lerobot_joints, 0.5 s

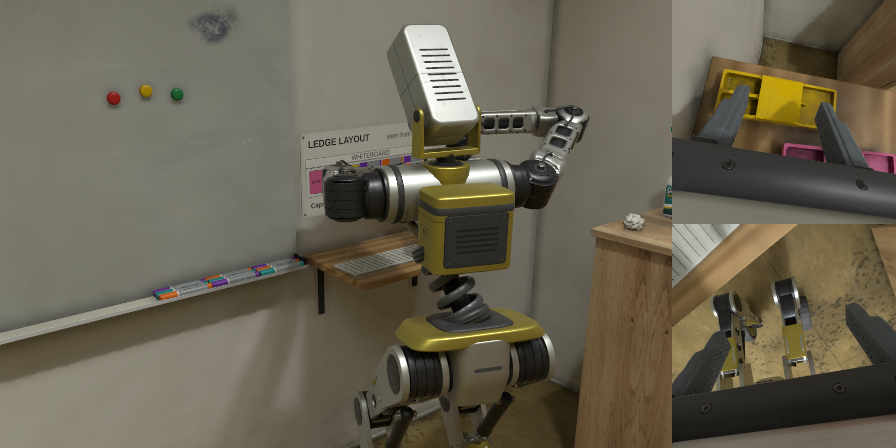R joints 119 47 -93 133 -63 90 -94, 280 -140 184, 0 0 -100, 0 -100 0, 110. L joints 84 -7 -93 47 104 -41 -23, 573 -197 70, 24 -66 -71, -94 -34 0, 64. Torso joints 244. Base. Camera -1252 564 608, 93 -23 -28, -24 -97 -1
{"right_j1.pos": 119.1, "right_j2.pos": 47.0, "right_j3.pos": -92.8, "right_j4.pos": 133.2, "right_j5.pos": -62.9, "right_j6.pos": 90.0, "right_j7.pos": -94.2, "right_grip.pos": 100, "left_j1.pos": 84.2, "left_j2.pos": -7.4, "left_j3.pos": -93.3, "left_j4.pos": 47.2, "left_j5.pos": 103.6, "left_j6.pos": -41.3, "left_j7.pos": -23.1, "left_grip.pos": 58, "t1.pos": 244.5, "forward.pos": 0.0, "left.pos": 0.0, "turn_left.pos": 0.0}

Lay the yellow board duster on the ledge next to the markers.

{"right_j1.pos": 119.1, "right_j2.pos": 46.9, "right_j3.pos": -92.8, "right_j4.pos": 133.2, "right_j5.pos": -62.9, "right_j6.pos": 90.0, "right_j7.pos": -94.2, "right_grip.pos": 100, "left_j1.pos": 81.9, "left_j2.pos": -9.7, "left_j3.pos": -93.7, "left_j4.pos": 43.5, "left_j5.pos": 102.4, "left_j6.pos": -39.7, "left_j7.pos": -23.2, "left_grip.pos": 58, "t1.pos": 244.4, "forward.pos": 0.0, "left.pos": 0.0, "turn_left.pos": 0.0}
